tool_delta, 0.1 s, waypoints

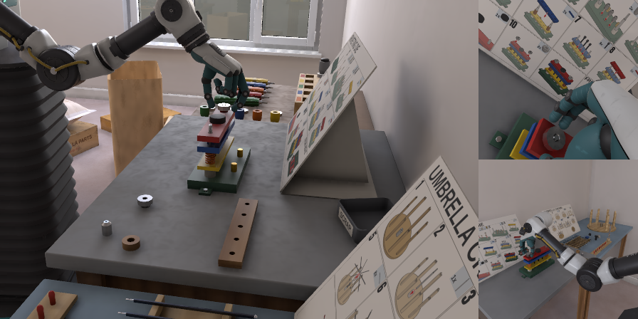R -26 301 1007, -1 100 0, 99 1 -16, 38, tips 15 20 124, 24 73 126, 7 73 126, -10 40 66, -21 39 60. Base. Camera 1232, 1 40 92, 100 -3 0

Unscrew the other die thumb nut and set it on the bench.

R495506501499500500499t500500500i500500500m500500500r500500500l500500500 B500500500
